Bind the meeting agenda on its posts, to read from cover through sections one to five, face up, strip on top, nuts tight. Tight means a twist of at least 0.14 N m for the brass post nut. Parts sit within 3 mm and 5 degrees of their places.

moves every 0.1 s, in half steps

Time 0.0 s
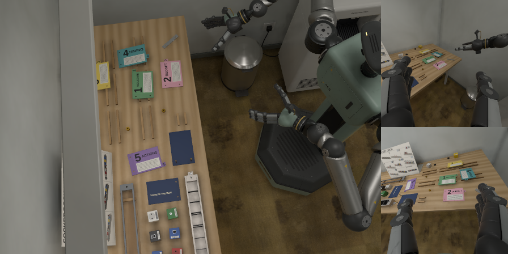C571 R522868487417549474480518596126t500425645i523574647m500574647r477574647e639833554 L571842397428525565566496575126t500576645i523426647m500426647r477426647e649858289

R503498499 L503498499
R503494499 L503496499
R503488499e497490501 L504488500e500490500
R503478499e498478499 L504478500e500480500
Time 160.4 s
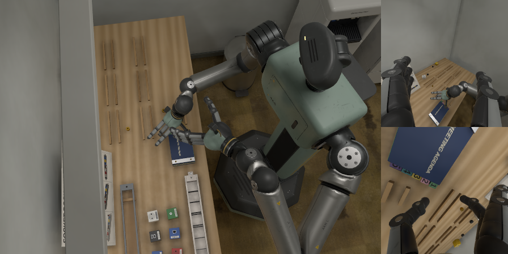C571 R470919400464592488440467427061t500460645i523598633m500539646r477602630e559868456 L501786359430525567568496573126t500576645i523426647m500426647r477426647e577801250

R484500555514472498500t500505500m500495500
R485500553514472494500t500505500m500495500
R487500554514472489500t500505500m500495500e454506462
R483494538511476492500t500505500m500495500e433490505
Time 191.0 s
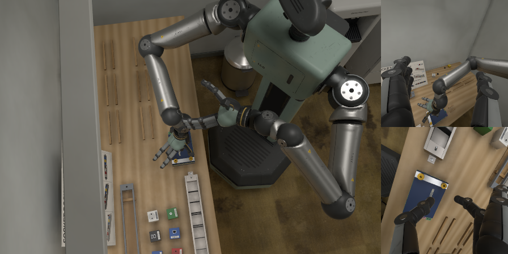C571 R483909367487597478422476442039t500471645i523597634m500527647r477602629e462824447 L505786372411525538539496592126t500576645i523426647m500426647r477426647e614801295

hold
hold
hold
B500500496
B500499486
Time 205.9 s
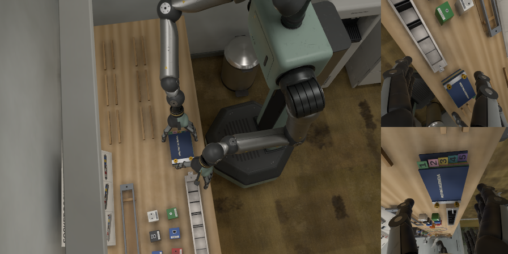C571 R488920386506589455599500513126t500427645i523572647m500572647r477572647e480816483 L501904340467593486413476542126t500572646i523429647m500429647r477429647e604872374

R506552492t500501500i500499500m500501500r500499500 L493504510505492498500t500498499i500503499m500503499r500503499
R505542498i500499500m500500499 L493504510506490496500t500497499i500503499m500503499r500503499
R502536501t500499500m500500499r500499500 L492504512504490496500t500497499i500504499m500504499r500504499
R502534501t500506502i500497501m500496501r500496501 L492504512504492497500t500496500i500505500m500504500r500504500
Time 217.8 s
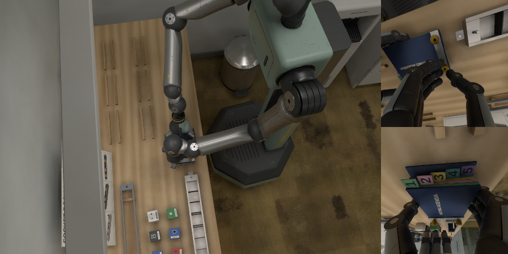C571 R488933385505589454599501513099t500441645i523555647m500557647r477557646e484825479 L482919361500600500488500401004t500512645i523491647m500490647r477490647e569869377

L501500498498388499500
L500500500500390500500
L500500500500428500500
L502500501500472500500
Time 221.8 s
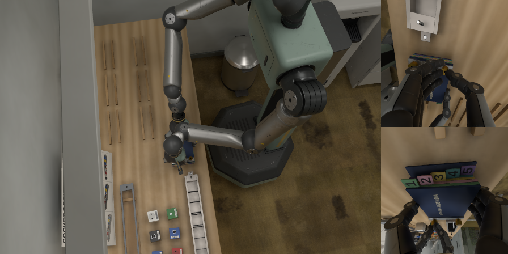C571 R488933385505589454599501513099t500441645i523555647m500557647r477557646e484825479 L481923361500600500403500478003t500510644i523491647m500490647r477490647e562867365

L504514500500592500500
L504514500501610498500m500501500
L504514500501616498500t500502501
L504514500501616498500
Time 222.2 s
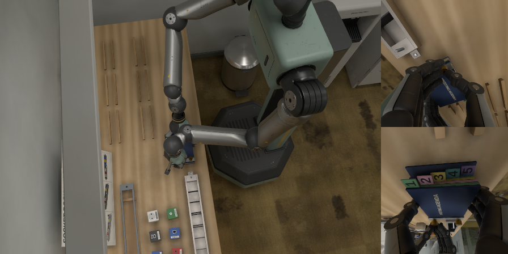C571 R488933385505589454599501513099t500441645i523555647m500557647r477557646e484825479 L481923361499600500414499551003t500510644i523491647m500489647r477490647e566868367

L504514500501616498500t500503502m500502500
L504514502500616500500
L504514502500616500500
L504514502501616498500
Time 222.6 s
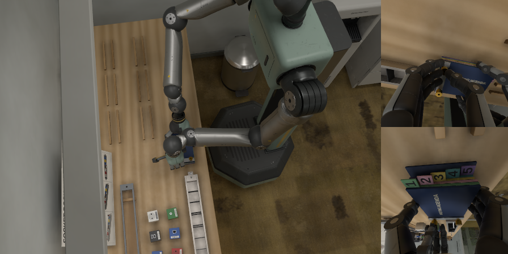C571 R488933385505589454599501513099t500441645i523555647m500557647r477557646e484825479 L480923361499600500483500598003t500510644i523491647m500489647r477490647e569869370

L504514502501616498500t500504502
L504514502500614500500
Rm500480501 L505514503500614500500t500504503m500502500
L505514503501614498500t500504503m500502500
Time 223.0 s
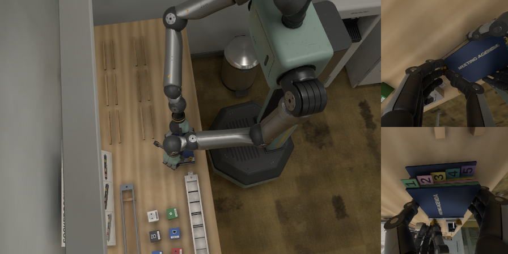C571 R488933385505589454599501513099t500441645i523555647m500557647r477557646e484825479 L480923361499600500564501577003t500510644i523491647m500490647r477490647e570870372

L505514503501614498500
L505514503501614498500t500505503
L507514504501616498500m500502499
L508512502503614499500
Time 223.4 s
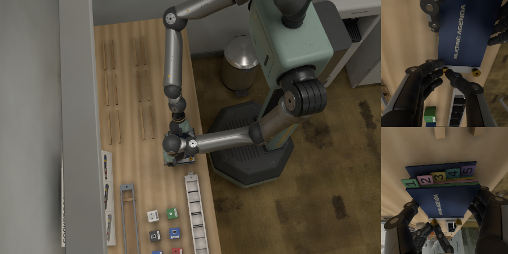C571 R488933385505589454599501513099t500441645i523555647m500557647r477557646e484825479 L480923362500600499600500501002t500510645i523491647m500490647r477490647e569869374

L506512501502614501500t500505502
L507512499500614500500t500506502
L507512499500614500500
L505512498503612499500m500499500
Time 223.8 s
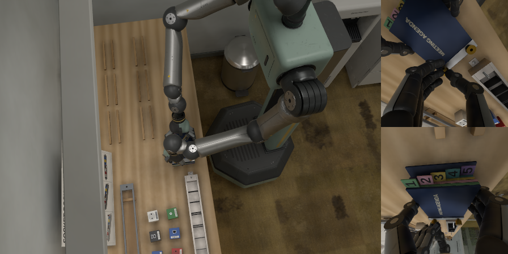C571 R488933385505589454599501513099t500441645i523555647m500557647r477557646e484825479 L481923362500600499566500425001t500510645i523491647m500492646r477490647e567869376

L504512497503616499500
L504512497503614499500m500499501
L504512497501614498500
L503512499502616501500t500506503
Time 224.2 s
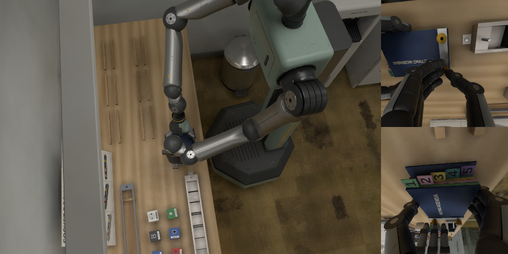C571 R488933385505589454599501513099t500441645i523555647m500557647r477557646e484825479 L482923361500600499487499401002t500511645i523491647m500491646r477490647e562867378

L503512499502616501500e483496494
L501512498503614499500m500499500e494500490
L501512498501616498500m500499500e502500487
L503514499501614498500e500500487
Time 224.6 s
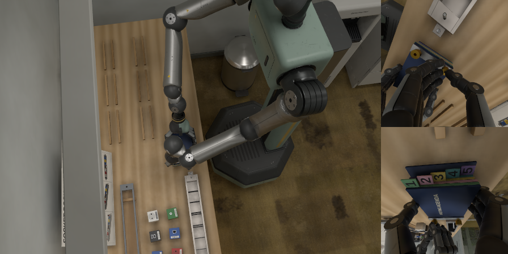C571 R488933385505589454599501513099t500441645i523555647m500557647r477557646e484825479 L481923360499600499416499446003t500510645i523491647m500490647r477490647e560867378

L503514499501608498500t500507503e500500487
L504512500501566498500e502500487
L504512500501524498500e503500490
Lt500508503
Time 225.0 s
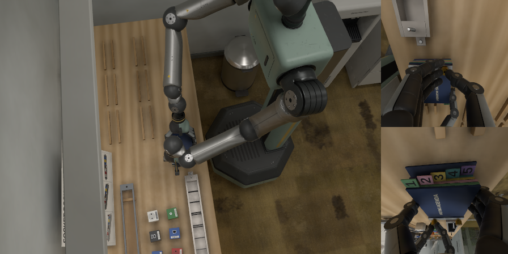C571 R488933385505589454599501513099t500441645i523555647m500557647r477557646e484825479 L481923360499600499400499495003t500510644i523491647m500490647r477490647e560866377

Lm500501500
hold
hold
Lt500509504e512504488
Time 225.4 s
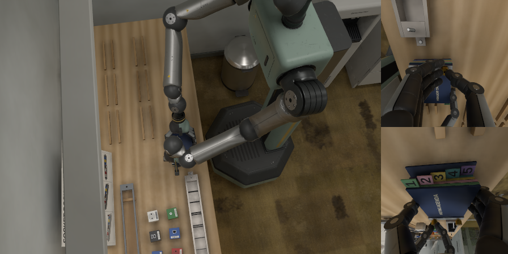C571 R488933385505589454599501513099t500441645i523555647m500557647r477557646e484825479 L481923360499600500400499495003t500510644i523491647m500490646r477490647e560867377

hold
L504500502
L504484502501498498500e504502513
L502478501500462500500
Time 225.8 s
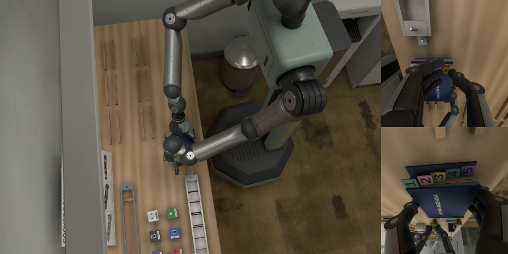C571 R488933385506589454599500513099t500441645i523555647m500557647r477557646e484825479 L481921360500600500400500491009t500518648i523491647m500490646r477490647e562867379

L502478501498416499500t500498499
L504488502498392499500t500494497
L504494502498388499500
L504498502498386499500t500495498
